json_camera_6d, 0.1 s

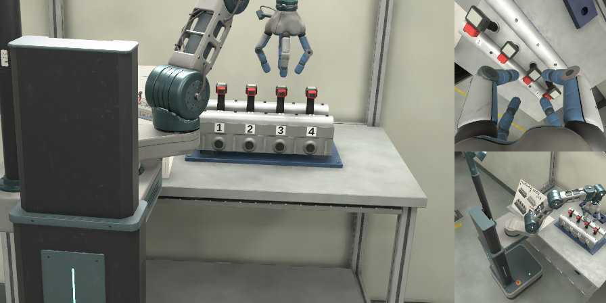R 154 -234 1882, -4 94 33, 100 4 -1, 66, tips 0 -42 158, 43 0 158, 0 43 158, -43 0 158. Base. Camera 660, 4 -94 -33
{"arm": {"position": [0.154, -0.234, 1.882], "rotation": [0.019, -0.334, 0.942, 0.999, 0.041, -0.005], "gripper": 0.066, "thumb": [0.000, -0.042, 0.158], "index": [0.043, 0.000, 0.158], "middle": [0.000, 0.043, 0.158], "ring": [-0.043, 0.000, 0.158]}, "base": [0.000, 0.000, 0.000]}

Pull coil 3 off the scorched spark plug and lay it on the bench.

{"arm": {"position": [0.155, -0.220, 1.891], "rotation": [0.021, -0.334, 0.942, 0.999, 0.041, -0.007], "gripper": 0.066, "thumb": [0.000, -0.042, 0.158], "index": [0.043, 0.000, 0.158], "middle": [0.000, 0.042, 0.158], "ring": [-0.043, 0.000, 0.158]}, "base": [0.000, 0.000, 0.000]}
